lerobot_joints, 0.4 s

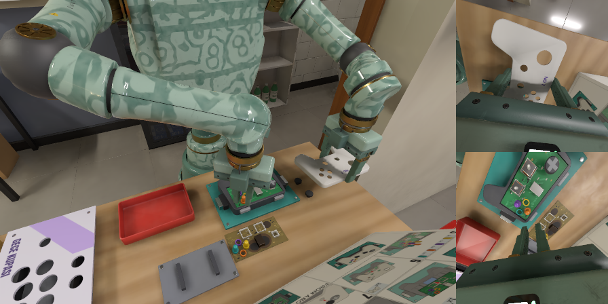R joints 87 18 -106 90 -122 85 -91, 457 -55 903, 0 0 -100, 64 77 0, 15. L joints 53 35 -55 99 102 -125 4, 467 201 915, 0 0 -100, 100 0 0, 79. Torso joints 375. Base. Camera 730 -198 1302, -71 28 -65, 39 92 -2
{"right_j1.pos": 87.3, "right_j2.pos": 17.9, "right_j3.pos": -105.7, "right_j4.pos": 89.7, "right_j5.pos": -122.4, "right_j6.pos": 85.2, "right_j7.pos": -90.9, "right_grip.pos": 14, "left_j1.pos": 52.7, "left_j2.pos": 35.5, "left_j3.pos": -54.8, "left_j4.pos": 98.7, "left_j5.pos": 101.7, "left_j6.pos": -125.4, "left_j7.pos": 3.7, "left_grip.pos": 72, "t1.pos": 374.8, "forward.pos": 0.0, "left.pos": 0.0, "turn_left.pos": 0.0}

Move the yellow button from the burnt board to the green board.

{"right_j1.pos": 85.7, "right_j2.pos": 17.6, "right_j3.pos": -103.5, "right_j4.pos": 84.4, "right_j5.pos": -123.1, "right_j6.pos": 86.1, "right_j7.pos": -79.0, "right_grip.pos": 14, "left_j1.pos": 52.7, "left_j2.pos": 35.4, "left_j3.pos": -54.9, "left_j4.pos": 98.7, "left_j5.pos": 101.8, "left_j6.pos": -125.4, "left_j7.pos": 3.8, "left_grip.pos": 63, "t1.pos": 374.8, "forward.pos": 0.0, "left.pos": 0.0, "turn_left.pos": 0.0}
